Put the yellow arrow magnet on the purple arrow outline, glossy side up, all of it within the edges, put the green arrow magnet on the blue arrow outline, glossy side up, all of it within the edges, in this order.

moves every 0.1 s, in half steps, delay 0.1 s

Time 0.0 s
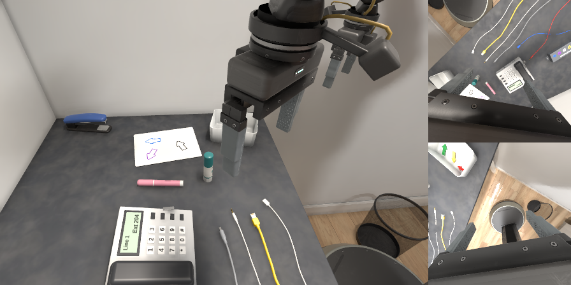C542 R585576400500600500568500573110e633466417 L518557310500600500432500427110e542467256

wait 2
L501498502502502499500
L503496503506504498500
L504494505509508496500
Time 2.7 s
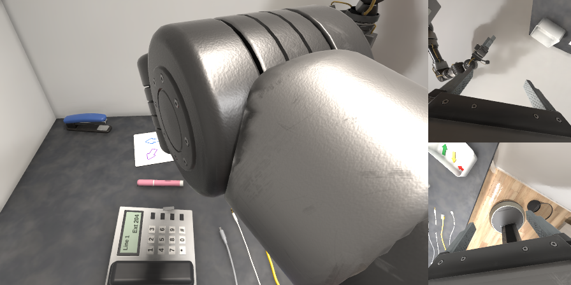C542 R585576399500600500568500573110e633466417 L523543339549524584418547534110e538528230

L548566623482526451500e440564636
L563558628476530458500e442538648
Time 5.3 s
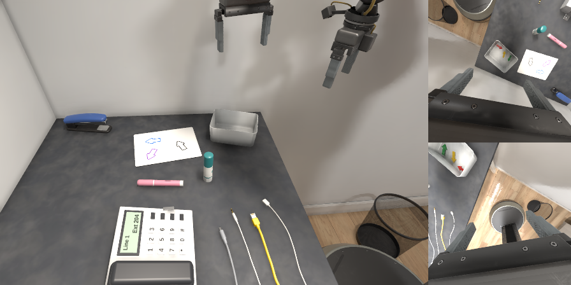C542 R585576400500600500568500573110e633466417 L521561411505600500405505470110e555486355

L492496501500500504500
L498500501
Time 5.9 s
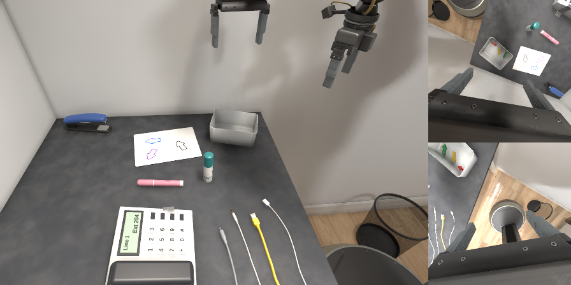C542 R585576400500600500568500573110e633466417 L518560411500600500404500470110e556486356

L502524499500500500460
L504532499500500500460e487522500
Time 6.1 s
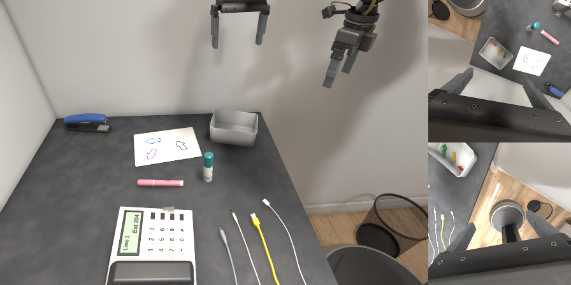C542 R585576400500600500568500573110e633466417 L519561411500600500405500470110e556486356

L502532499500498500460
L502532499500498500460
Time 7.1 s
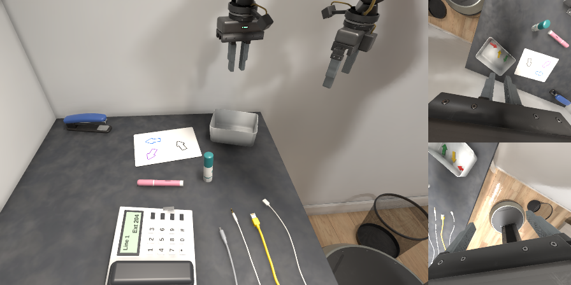C542 R585576400500600500568500573110e633466417 L520577411500600500405500469021e551495355

L504526499e491522499
L502518499e493516498
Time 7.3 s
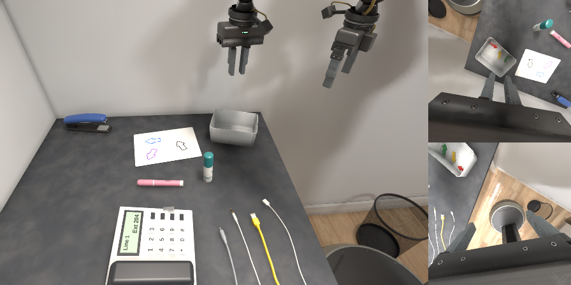C542 R585576400500600500568500573110e633466417 L520580411500600500405500469021e550497355

L500510500e496512500
hold
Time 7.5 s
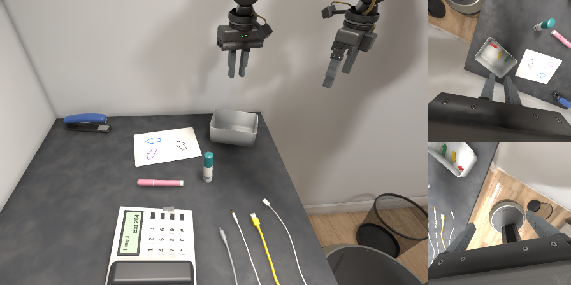C542 R585576400500600500569500573110e633466417 L520582411500600500405500469021e549499355

hold
hold
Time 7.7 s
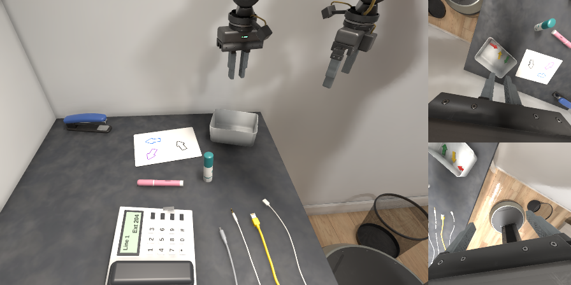C542 R585576400500600500569500573110e633466417 L520582411500600500405500469021e549500355

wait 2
R500502500 L500502500
R500510500e500510500 L500510500e499510498
R500522500e500522500 L500522500e499522498
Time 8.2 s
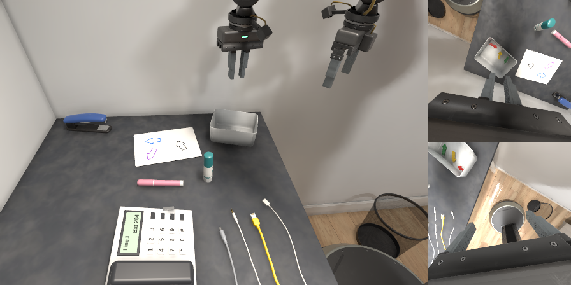C542 R585576400500600500568500573110e633466417 L520582411500600500405500469021e549500355

R500534500e502534499 L500534500e499534498
R500544500e500542500 L500544500e499542498
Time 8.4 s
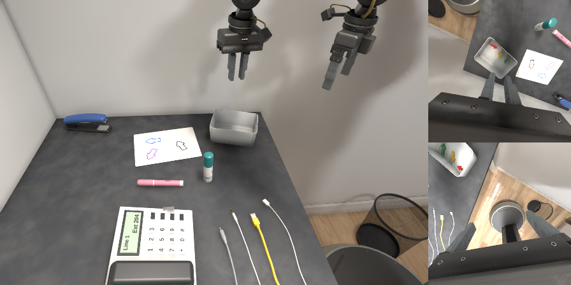C542 R585578399500600500568500573110e633468417 L520584411500600500405500469021e549502355

R500554500e496550501 L500554500e497552499
R500554500e496550501 L500554500e497550499
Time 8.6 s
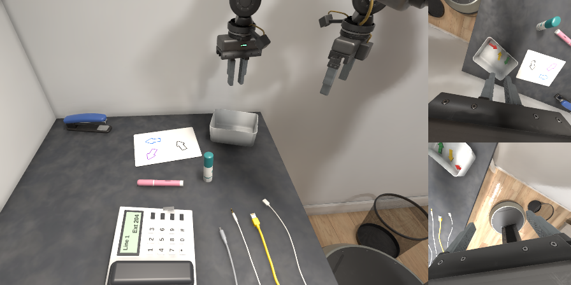C542 R585582400500600500568500573110e633472417 L520589411500600500405500469021e549506355

R500548500e498548501 L500548500e497548499
R500542500e501544502 L502544499e499544498
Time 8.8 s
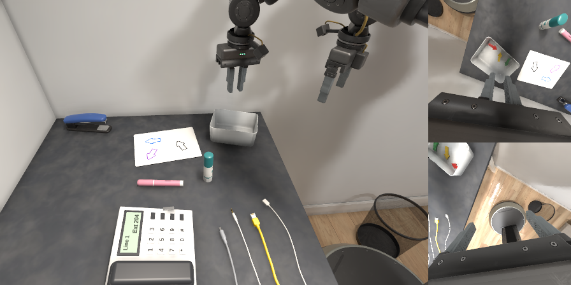C542 R585588399500600500568500573110e632477418 L520594411500600500405500469021e549511355

R502542499e501544502 L502544499e499544498
R502542499e502542499 L500542500e500544500
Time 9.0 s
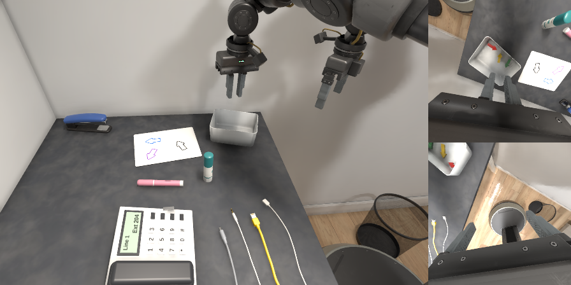C542 R585592400500600500569500573110e632482418 L520599411500600500405500469021e548515355

R500544500e502544499 L500544500e500546500
R500546500e500546500 L500544500e499546498
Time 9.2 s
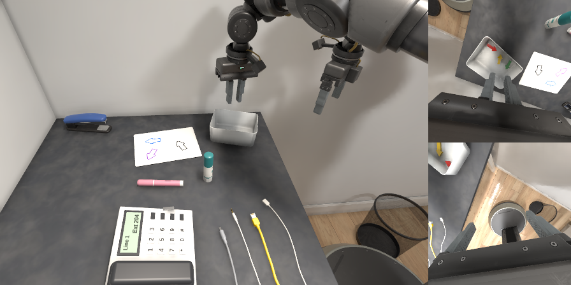C542 R585597399500600500569500573110e632486418 L520603411500600500405500469021e548520355

R500548500e500548500 L500546500e499546498
R500546500e500546500 L500546500e499546498
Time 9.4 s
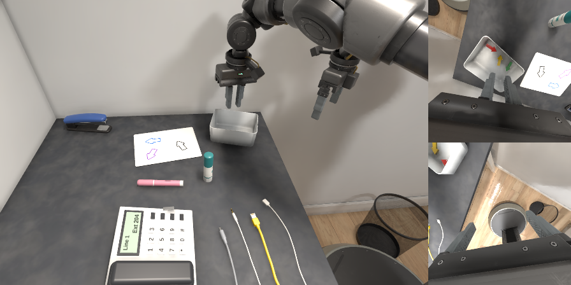C542 R585601400500600500568500573110e632491418 L520608411500600500405500469021e548524355

R500546500e500546500 L500546500e500546500
R500544500e500544500 L500544500e499546498
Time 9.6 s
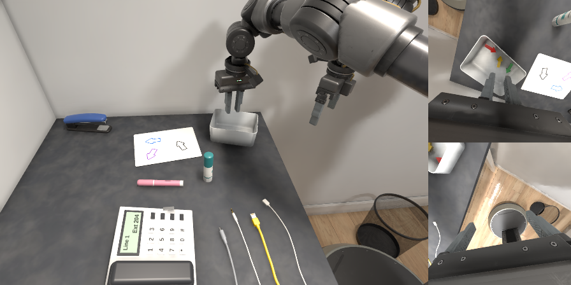C542 R585606399500600500568500573110e632495418 L520612411500600500405500469021e548529355

R500544500e500544500 L500544500e499546498
R500544500e500544500 L500544500e499544498
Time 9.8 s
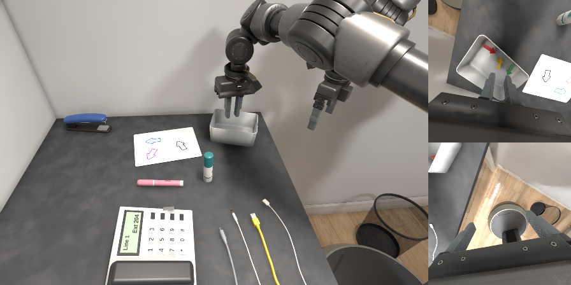C542 R585610400500600500569500573110e632500418 L520617411500600500405500469021e548533355

R500542500e500544500 L500544500e499544498
R502542499e502544499 L502542499e499544498
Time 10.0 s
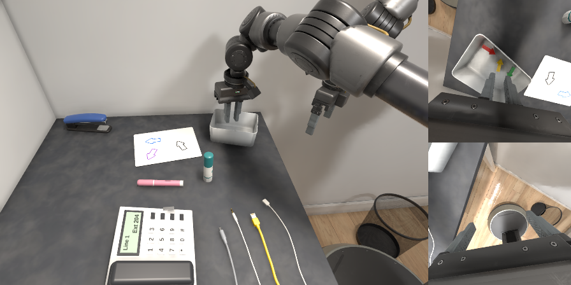C542 R585615400500600500569500573110e632504418 L520621411500600500405500469021e548538355

R500542500e502544499 L502542499e499544498
R500540500e504542499 L500538500e500542500
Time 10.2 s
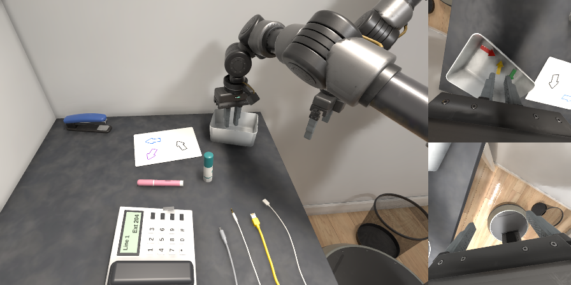C542 R585619400500600500569500573110e632508418 L520625411500600500405500469021e548542355

R500530500e506534498 L500530500e502534499
R500516500 L500516500
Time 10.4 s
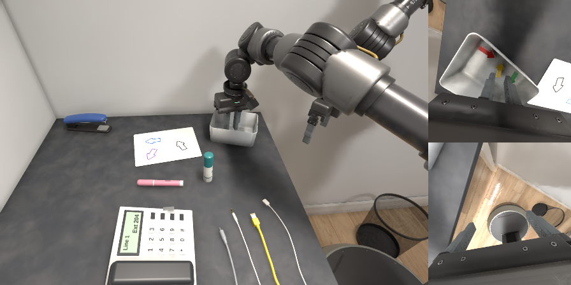C542 R585623400500600500568500573110e632513418 L520630411500600500405500469021e548547355

R502506499
hold
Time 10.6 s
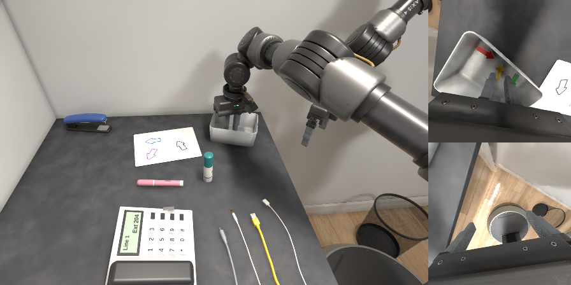C542 R585625400500600500568500573110e633515417 L520632411500600500405500469021e549549355

hold
hold
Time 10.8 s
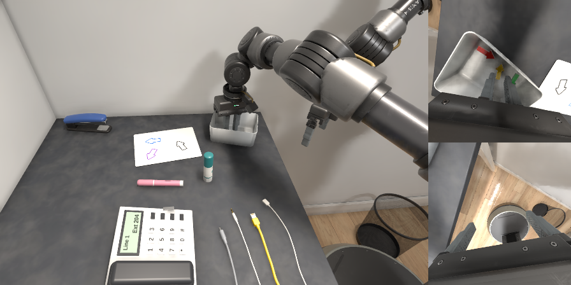C542 R585625400500600500568500573110e633515417 L520631411500600500405500469021e549549355

hold
L501508502
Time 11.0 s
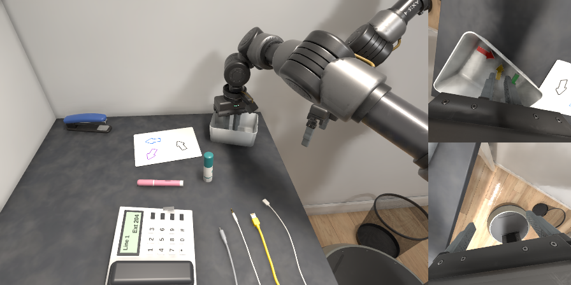C542 R585625400500600500569500573110e633515417 L520632411500600500405500469021e549549355

L503516503
L503522503
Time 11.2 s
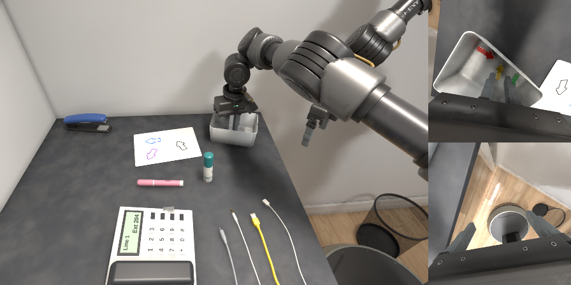C542 R585625400500600500568500573110e633515417 L520632411500600500405500469021e549549355

L501520502
L500514500
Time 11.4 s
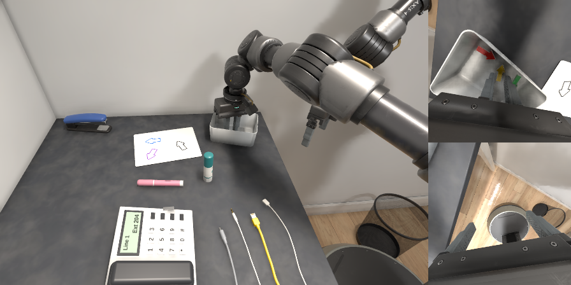C542 R585625400500600500568500573110e633515417 L520634411500600500405500469021e549551356

L500508500
hold
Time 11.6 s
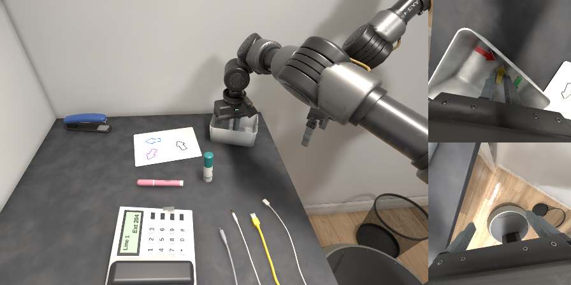C542 R585625400500600500568500573110e633515417 L520636411500600500405500469021e549552356

hold
L500500500500500500479
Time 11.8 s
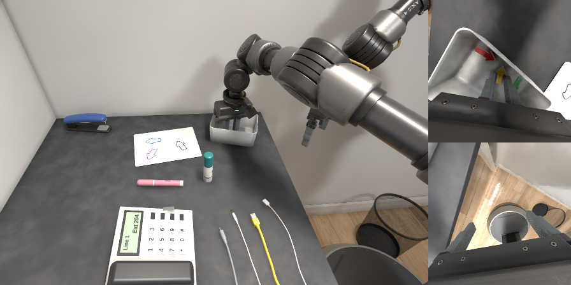C542 R585625400500600500568500573110e633515417 L520636411500600500405500469021e549552356

hold
hold
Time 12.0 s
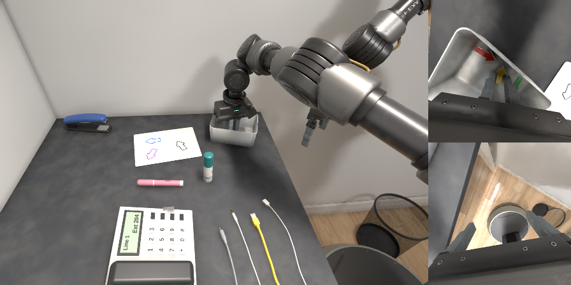C542 R585625400500600500568500573110e633515417 L520636411500600500405500469018e549552356

hold
hold
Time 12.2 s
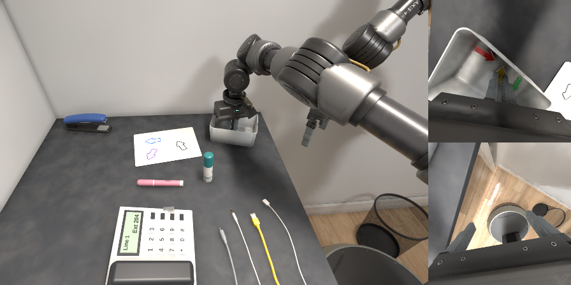C542 R585625400500600500568500573110e633515417 L520636411500600500405500469009e549552356

hold
L504492509500528500500
L506486517502554499500e519496516
